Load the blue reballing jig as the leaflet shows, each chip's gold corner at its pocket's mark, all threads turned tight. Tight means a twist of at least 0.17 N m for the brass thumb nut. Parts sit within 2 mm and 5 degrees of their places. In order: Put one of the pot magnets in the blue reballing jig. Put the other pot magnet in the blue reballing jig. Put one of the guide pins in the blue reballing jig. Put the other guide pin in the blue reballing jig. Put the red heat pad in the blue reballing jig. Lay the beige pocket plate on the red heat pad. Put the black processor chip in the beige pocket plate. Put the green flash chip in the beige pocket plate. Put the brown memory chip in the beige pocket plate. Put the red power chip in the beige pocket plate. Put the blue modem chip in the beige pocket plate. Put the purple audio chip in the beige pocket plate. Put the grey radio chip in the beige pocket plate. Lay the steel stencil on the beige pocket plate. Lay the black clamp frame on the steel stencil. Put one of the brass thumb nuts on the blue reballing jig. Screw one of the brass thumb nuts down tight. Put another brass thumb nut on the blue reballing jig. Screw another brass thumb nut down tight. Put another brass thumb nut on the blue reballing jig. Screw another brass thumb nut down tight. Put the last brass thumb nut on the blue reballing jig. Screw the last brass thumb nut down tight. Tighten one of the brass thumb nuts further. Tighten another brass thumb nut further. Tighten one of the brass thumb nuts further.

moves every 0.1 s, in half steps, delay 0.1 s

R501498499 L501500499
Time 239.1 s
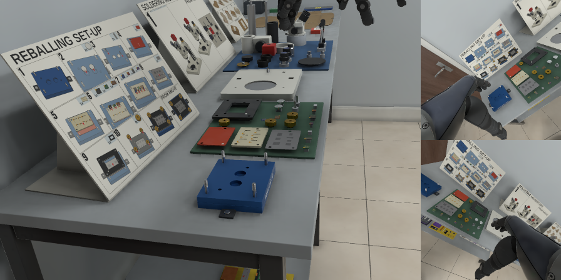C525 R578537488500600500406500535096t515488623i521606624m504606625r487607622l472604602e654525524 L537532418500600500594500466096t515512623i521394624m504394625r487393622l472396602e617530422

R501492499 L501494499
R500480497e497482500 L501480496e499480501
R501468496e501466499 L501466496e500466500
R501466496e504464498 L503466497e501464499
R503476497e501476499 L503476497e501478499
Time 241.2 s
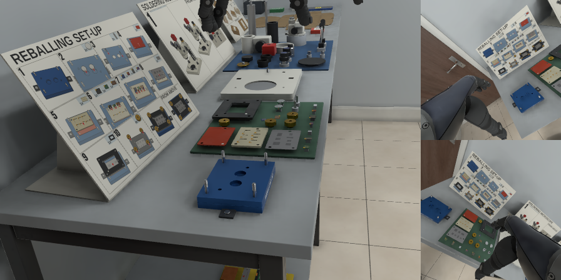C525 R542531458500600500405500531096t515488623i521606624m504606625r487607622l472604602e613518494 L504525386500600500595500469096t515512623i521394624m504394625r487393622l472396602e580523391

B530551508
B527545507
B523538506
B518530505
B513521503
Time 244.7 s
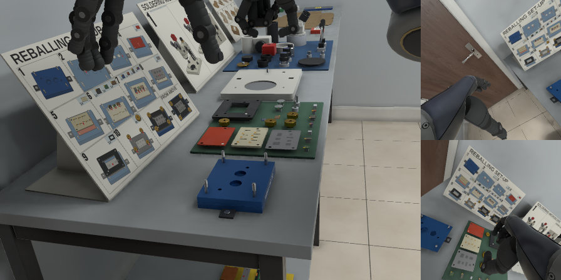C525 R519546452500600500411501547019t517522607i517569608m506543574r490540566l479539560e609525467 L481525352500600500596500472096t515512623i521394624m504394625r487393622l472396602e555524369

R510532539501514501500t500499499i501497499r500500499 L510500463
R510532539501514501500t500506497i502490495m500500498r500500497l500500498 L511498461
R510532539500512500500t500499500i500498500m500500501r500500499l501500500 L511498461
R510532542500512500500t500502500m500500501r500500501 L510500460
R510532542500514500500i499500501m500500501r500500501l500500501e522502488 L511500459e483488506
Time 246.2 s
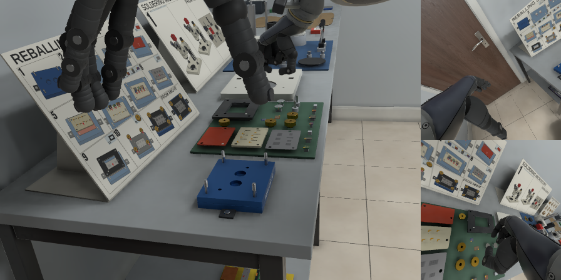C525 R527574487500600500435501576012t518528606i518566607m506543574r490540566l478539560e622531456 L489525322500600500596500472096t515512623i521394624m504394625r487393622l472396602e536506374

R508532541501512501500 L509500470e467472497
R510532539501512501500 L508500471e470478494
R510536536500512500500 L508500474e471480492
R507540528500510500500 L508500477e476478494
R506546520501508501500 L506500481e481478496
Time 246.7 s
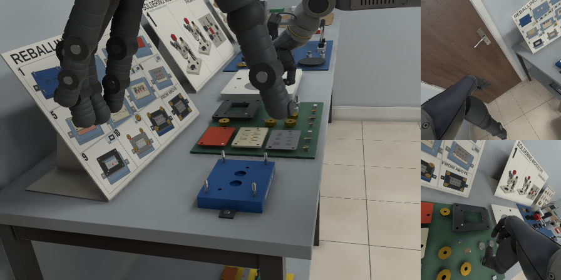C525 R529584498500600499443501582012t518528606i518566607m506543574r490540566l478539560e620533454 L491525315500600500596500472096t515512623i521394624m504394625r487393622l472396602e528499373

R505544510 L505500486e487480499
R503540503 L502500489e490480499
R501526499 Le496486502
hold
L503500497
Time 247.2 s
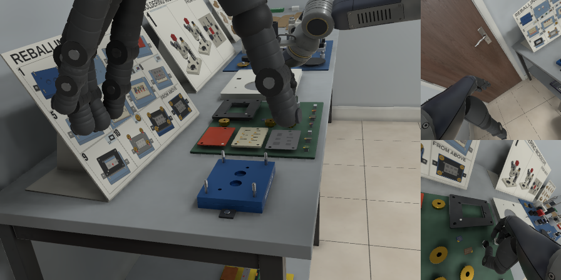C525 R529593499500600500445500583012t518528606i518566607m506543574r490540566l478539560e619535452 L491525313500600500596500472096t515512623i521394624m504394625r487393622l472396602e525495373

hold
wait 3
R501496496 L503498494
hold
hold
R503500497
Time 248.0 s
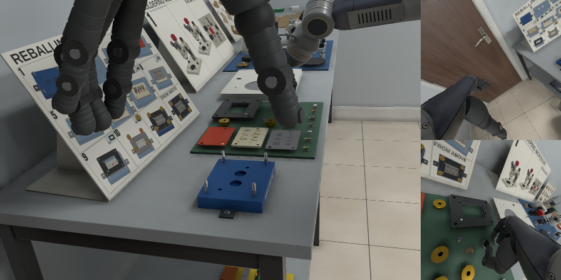C525 R529592499500600500445500583012t518528606i518566607m506543574r490540566l478539560e619535452 L491525312500600500596500472096t515512623i521394624m504394625r487393622l472396602e525495372

R501508499
R503516500
R501518499
R501516499
R501508499
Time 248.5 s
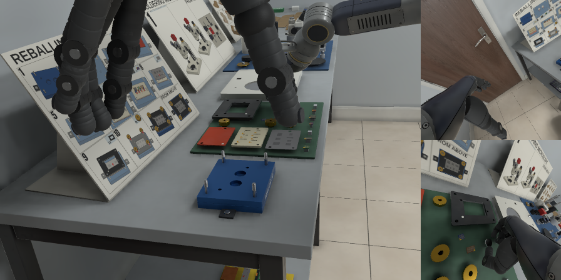C525 R529597499500600500445500583012t518528606i518566607m506543574r490540566l478539560e618536451 L491525313500600500596500472096t515512623i521394624m504394625r487393622l472396602e525495372

hold
hold
Rt500504500i500496500
Rt500505500
Ri500495500
Ri501495500
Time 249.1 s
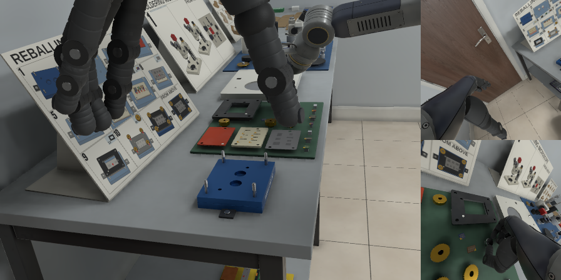C525 R529597499500600500445500583006t518532606i518562608m506543574r490540566l478539560e618536451 L491525312500600500596500472096t515512623i521394624m504394625r487393622l472396602e525495372

Ri501495500
Rt500499499i500498499m500500499r500500499l501500499
Rt500502498i500497498m500500497r500500497l501500497
Ri500498498
Rt501505498i501496498m500500497r500500497
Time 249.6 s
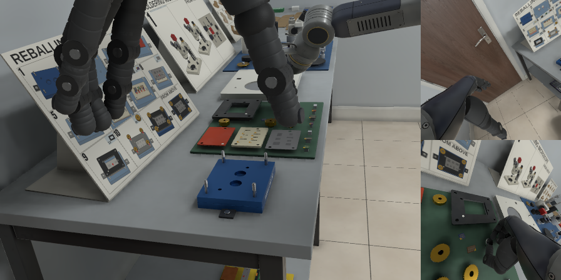C525 R529597499500600500445500583006t517531606i518561608m506543572r490540564l479539558e618536451 L491525313500600500596500472096t515512623i521394624m504394625r487393622l472396602e525495372

Rm500500497r500500497l501500497
Rm500500497
Rt500504498m500500497r500500497
Rm500500497r500500497l500501498
hold
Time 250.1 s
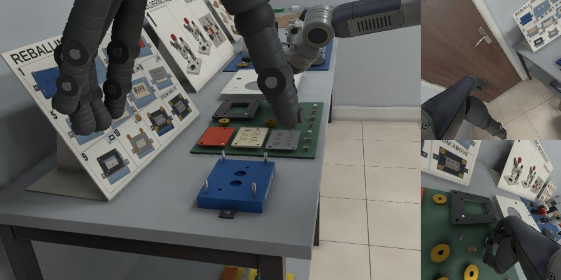C525 R529597499500600500445500583006t518532606i518561608m506543567r490540560l479539554e618536451 L491525312500600500596500472096t515512623i521394624m504394625r487393622l472396602e525495372

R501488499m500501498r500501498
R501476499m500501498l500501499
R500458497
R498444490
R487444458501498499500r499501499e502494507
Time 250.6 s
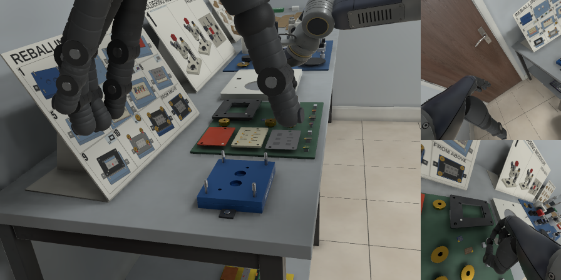C525 R529589498499600500445500583006t518532606i518561608m506544565r490541558l479541553e619535452 L491525313500600500596500472096t515512623i521394624m504394625r487393622l472396602e525495372

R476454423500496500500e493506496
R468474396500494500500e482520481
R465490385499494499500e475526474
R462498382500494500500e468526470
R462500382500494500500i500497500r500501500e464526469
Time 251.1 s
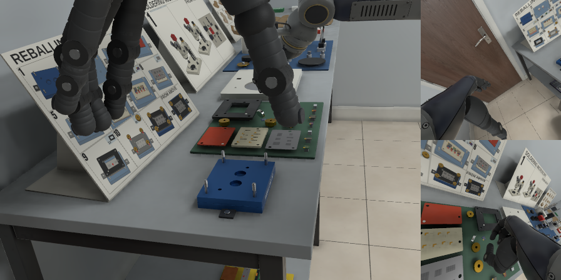C525 R520583472500600500441500581001t518535605i519557606m506544565r490541558l478541552e615539447 L491525312500600500596500472096t515512623i521394624m504394625r487393622l472396602e525495372

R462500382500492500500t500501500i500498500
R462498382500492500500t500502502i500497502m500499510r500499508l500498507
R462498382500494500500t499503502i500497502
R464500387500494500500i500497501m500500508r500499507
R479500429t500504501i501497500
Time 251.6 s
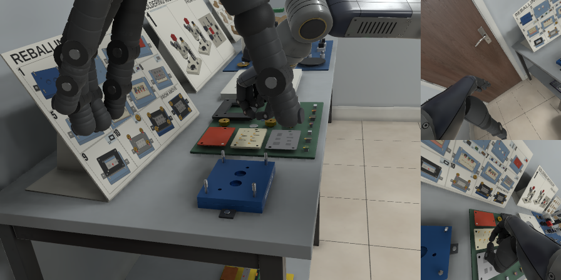C525 R509583441500600500436499577000t517538606i519553608m506543574r490540565l478539559e603547435 L491525312500600500596500472096t515512623i521394624m504394625r487393622l472396602e525495372

R495500476t500504500i500497499
Rt500504500
R503500500t500501498i500497498
R505498515500498500500t500499499i500499499
R504498539500496500500t500494499i499505499
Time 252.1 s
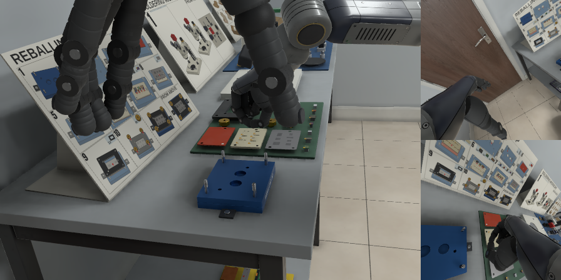C525 R508583439500600500435500576000t517540606i519552608m506543574r490540566l478539559e602547434 L491525312500600500596500472096t515512623i521394624m504394625r487393622l472396602e525495372

R507500572500492500500t500490501i498512500
R510502600500488500500t500489500i498513500
R512500618500484500500
R511500626500484500500
R511518606499488501500t500499500i500501500
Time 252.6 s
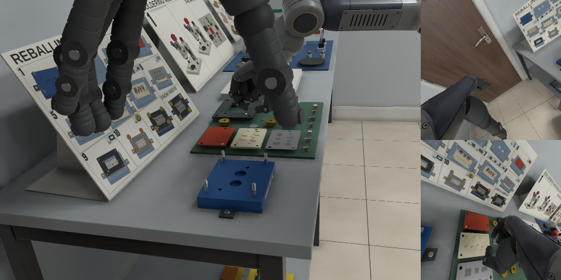C525 R511583466501600500427500568012t517528606i517566608m506544574r490540566l478539559e609540448 L491525312500600500596500472096t515512623i521394624m504394625r487393622l472396602e525495372

R508544570499492501500
R504554537
R502546513501498501500e500500500
R501528499
R503510497
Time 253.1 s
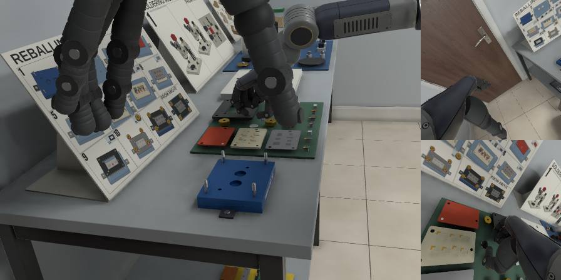C525 R511594477500600500424500565012t517528606i518566608m506544574r490540566l478539559e610538451 L491525312500600500596500472096t515512623i521394624m504394625r487393622l472396602e525495372

hold
hold
R500508494
R500518494
R500518494
R501514496
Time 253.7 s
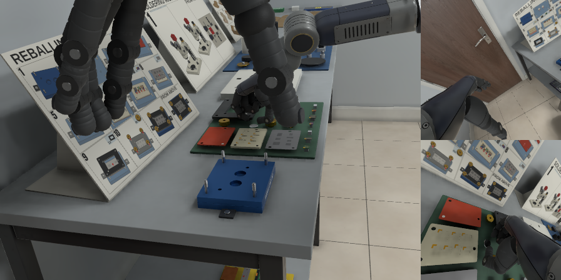C525 R511597476500600500424500565012t517528606i518566608m506544574r490540566l478539559e610539450 L491525312500600500596500472096t515512623i521394624m504394625r487393622l472396602e525495372

hold
hold
hold
Rt500504500i500496500
Rt500505500i500495500
hold
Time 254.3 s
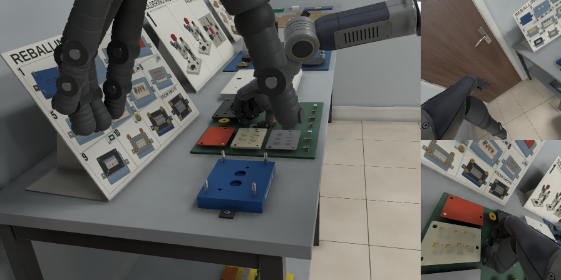C525 R511599476500600500424500565008t517531606i518563608m506544574r490540566l478539559e610539449 L491525312500600500596500472096t515512623i521394624m504394625r487393622l472396602e525495372

Ri500495500
Rt500498500i500499500
Rt501500498i501497498m500500499r500500499l501500499
R501500499t501502498i501497497m500500497r500500497l501500497
Rt501504498i501495498
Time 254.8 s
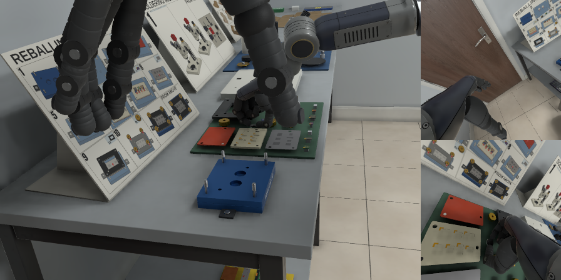C525 R511599476500600500424500565007t518531606i518561607m506544573r490540565l479539558e610539449 L491525312500600500596500472096t515512623i521394624m504394625r487393622l472396602e525495372

Rm500500497r500500497
Rt500503499m500500497r500500497l501500498
Rm500500497l501501498
Rm500500497r500500497l500501498
hold
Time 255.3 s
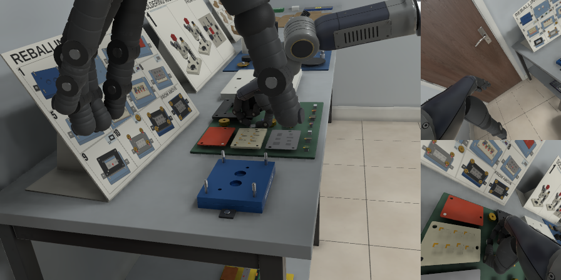C525 R511599476500600500424500565006t518531607i518561608m506544569r490540561l479540555e610539449 L491525312500600500596500472096t515512623i521394624m504394625r487393622l472396602e525495372

R501494499m500500497r500501497l500500498
R501484499
R501468499
R501448499m500501498r500501499l500501499
R498438479
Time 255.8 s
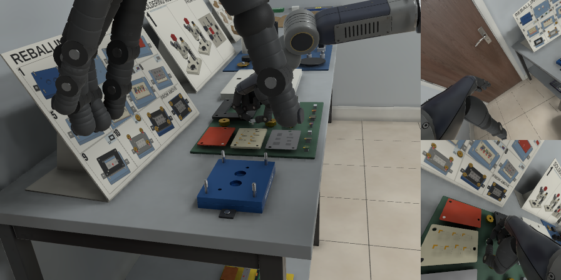C525 R511594476500600500424500565006t518531607i518561608m506544565r490541558l479540553e610539450 L491525312500600500596500472096t515512623i521394624m504394625r487393622l472396602e525495372

R491438445500498500500e490500505
R484454411e480510492
R479478390500496500500
R478494378
R479498376501496499500
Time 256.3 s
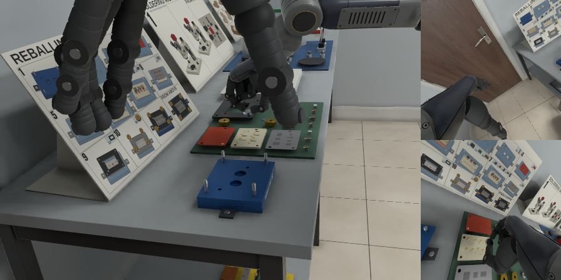C525 R507583452499600500423500563007t518531607i518561608m506545564r490542558l478541552e606542445 L491525312500600500596500472096t515512623i521394624m504394625r487393622l472396602e525495372

R479498376501496499500
R479500379499496499500e456522451
R479500385499496499500e457518452
R482502393500496500500e459514459
R486506404e454504485
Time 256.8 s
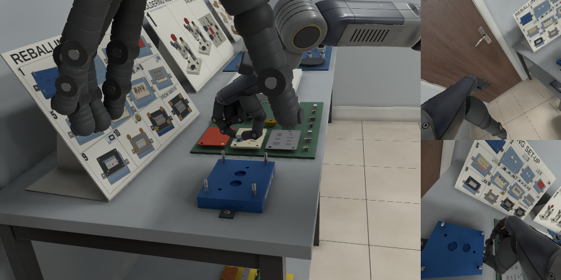C525 R500583421500600500420500560007t518531607i518561608m506545564r490542558l478541552e594548432 L491525312500600500596500472096t515512623i521394624m504394625r487393622l472396602e525495372

R488526425499498501500e460498501
R491544448e476500499
R498546473
R501536490
R501520499
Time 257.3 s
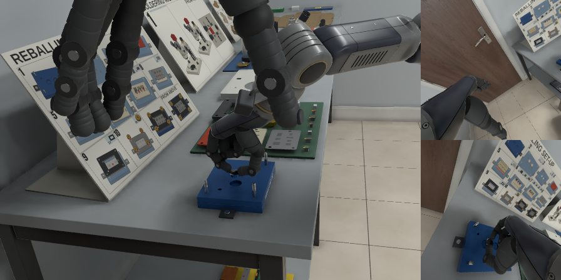C525 R498593409500600499420500560007t518531607i518561608m506545564r490542558l478541552e589548431 L491525312500600500596500472096t515512623i521394624m504394625r487393622l472396602e525495372

hold
hold
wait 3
R503500500
hold
hold
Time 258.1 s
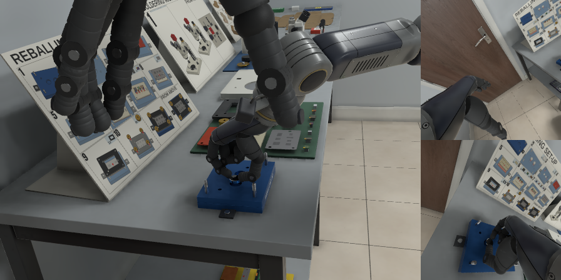C525 R498594409500600499420500560007t518531607i518561608m506545564r490542558l478541552e589548431 L491525312500600500596500472096t515512623i521394624m504394625r487393622l472396602e525495372

hold
R503500500
R503502500
R501502499
R501504499
R503506500
R503506500
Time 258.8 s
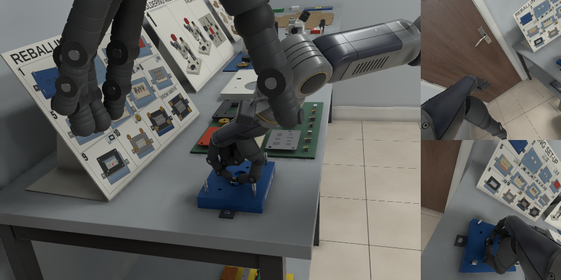C525 R498595409500600499420500560007t518531607i518561608m506545564r490542558l478541552e590548431 L491525312500600500596500472096t515512623i521394624m504394625r487393622l472396602e525495372

R503504500
Rt499503498
hold
hold
Rt499502499i500498499
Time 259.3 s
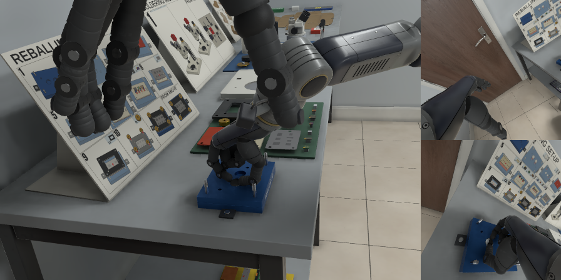C525 R498596409500600499420500560006t518531607i518561608m506545564r490542558l478541552e590548430 L491525312500600500596500472096t515512623i521394624m504394625r487393622l472396602e525495372

Rt501500500i500499500
Rt500498500i500502500
Rt500496501i500503500
Rt500496500i500505500
Rt500498500m500499504r500500503l500499503
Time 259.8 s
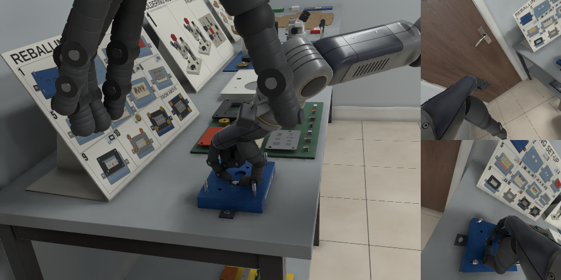C525 R498596409500600499420500560011t518528607i518564608m506545564r490542558l478541552e590548431 L491525312500600500596500472096t515512623i521394624m504394625r487393622l472396602e525495372

Rm500500506r500500504l500499504
Ri499501500m500500506
R501490499m500500503r500500502
R501476499r500499501l501500501
R503458508m500499502r500500502l500500501
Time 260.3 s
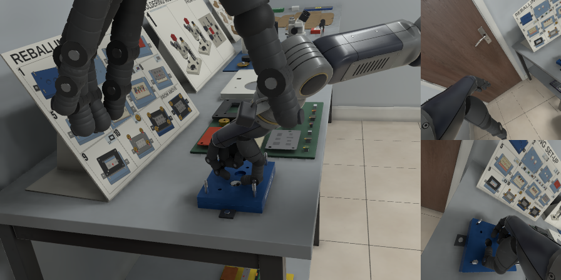C525 R498593409500600499420500560012t518527607i517566608m506544570r490541562l478540556e590548431 L491525312500600500596500472096t515512623i521394624m504394625r487393622l472396602e525495372

R509440522m500500503r500500502l501499502e502496513
R516444545501502499500m500500503r500500502l500499502e515496516
R523468569501504499500r500500502l500500502e527488539
R530488585500504500500m500500501e536482558
R536498599500504500500r500499501l501500501e547474566
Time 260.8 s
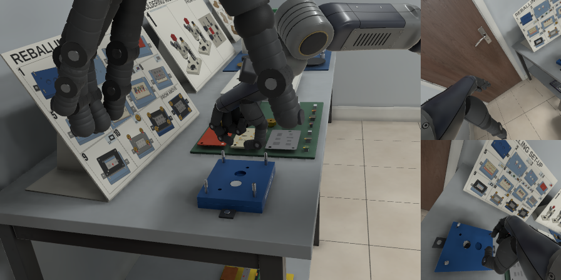C525 R503583423500600500421500561012t518527607i517566608m506544574r490541565l478539559e595546439 L491525312500600500596500472096t515512623i521394624m504394625r487393622l472396602e525495372

R539500611500506500500r500499501
R541500618500506500500
R541500618500506500500
R541498615500506500500
R541498615500506500500
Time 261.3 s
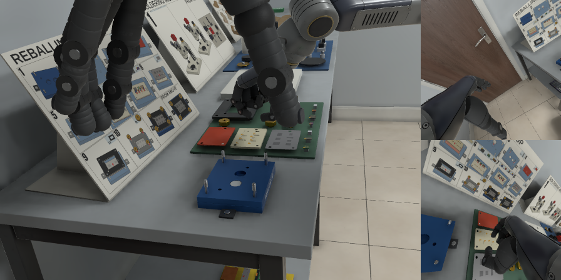C525 R513583454500600500424500565012t518527607i517566608m506544574r490540566l479539560e611536454 L491525312500600500596500472096t515512623i521394624m504394625r487393622l472396602e525495372

R541498618501506499500
R541498618501506499500e538458533
R541498618500506500500e534458531
R539498616501506501500e528460529
R539498616501508501500e521460528
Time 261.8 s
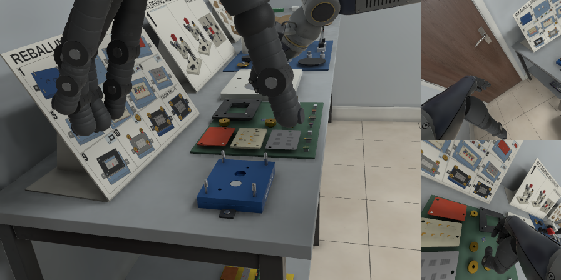C525 R524583487500600500428500569012t518527607i517566608m506544574r490540566l479539560e622525462 L491525313500600500596500472096t515512623i521394624m504394625r487393622l472396602e525495372

R539500613500508500500
R533516594
R522536564501502501500
R512542534501502501500
R506536508
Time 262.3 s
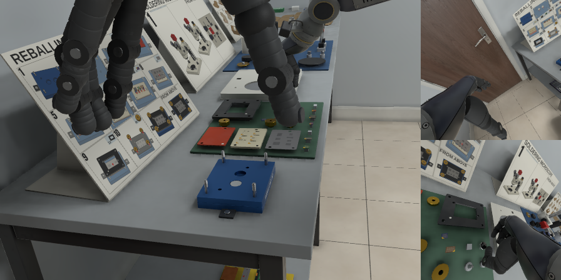C525 R532590509500600499431500572012t518528607i517566608m506544574r490540566l479539560e623520466 L491525313500600500596500472096t515512623i521394624m504394625r487393622l472396602e525495372

R503522497
hold
hold
hold
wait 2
R500496497
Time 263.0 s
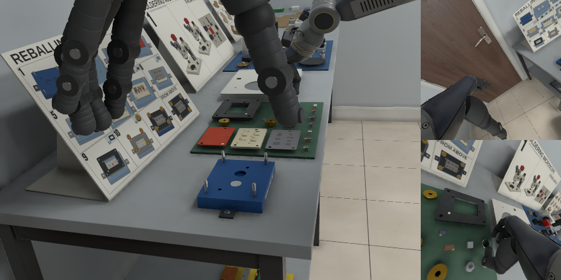C525 R532593509500600500431500572012t518528607i517566608m506544574r490540566l479539560e622521465 L491525312500600500596500472096t515512623i521394624m504394625r487393622l472396602e525495372

hold
R500498497
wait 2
R500508497
R500516497
R500518497e493504502
R500514497e493502502
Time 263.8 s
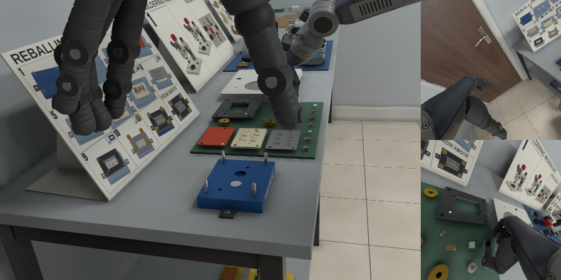C525 R531596508500600500431500572012t518528607i517566608m506544574r490540566l479539560e621522465 L491525312500600500596500472096t515512623i521394624m504394625r487393622l472396602e525495372

R500506497e496502502
R503502497
hold
hold
Rt500505500i501495500
hold
